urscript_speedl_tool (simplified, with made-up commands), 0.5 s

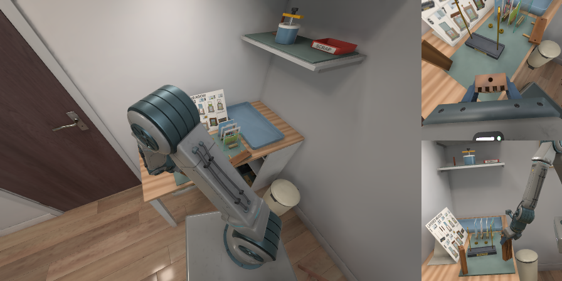R -153 646 421, 28 79 55, 89 0 -45, 52. Camera 810, 0 74 67, 100 0 0

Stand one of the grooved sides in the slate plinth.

speedl(in_tool([0.150, -0.024, -0.086, 0.39, 0.00, -0.49]), a=5)
rq_move(158)
